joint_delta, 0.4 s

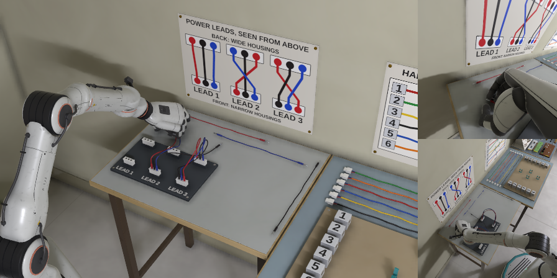R joints -31 38 89 -65 32 107, 751 351 781, 20 34 -92, 86 -51 0, 5, tips 24 48 155, 25 86 157, 9 62 105, -14 57 94, -30 56 85. Torso joints 380. Base. Camera -66 -1007 2030, 45 62 -64, 78 -62 -6

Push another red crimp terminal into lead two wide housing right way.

R487489519484506524499t499500500i500500500m500500500r500500500l500500500 B500500500
